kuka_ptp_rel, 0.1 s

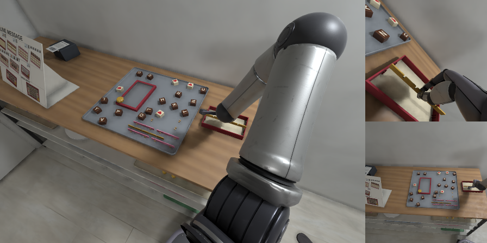R joints 162 48 -44 120 -143 -40 150, 294 -520 850, 2 -9 -100, 24 -97 9, 0, tips 13 33 105, 14 44 106, 5 37 55, -8 34 48. Torso joints 759. Base. Head -46 52. Camera 103 -57 1426, 43 -44 -78, -72 -70 0

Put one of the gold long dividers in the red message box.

; hold
